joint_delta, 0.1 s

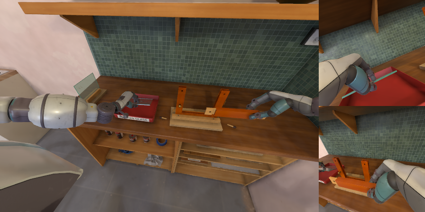R joints 66 72 -56 119 91 -48 38, 589 -217 232, -14 55 -82, 97 24 0, 13, tips 21 42 153, 29 75 154, 6 75 154. L joints 69 84 -95 123 -25 -42 122, 607 398 73, 58 -13 -80, -81 -17 -56, 6, tips 21 -42 155, 31 -67 153, 5 -71 152. Torso joints 562. Base. Head 22 43. Camera 113 30 605, 68 27 -69, 37 -93 0

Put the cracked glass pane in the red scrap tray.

R501500501500501499500487t504546477i500467484m501484492 L465489493491416473559494t501482495i499504499m501508498 B500500500
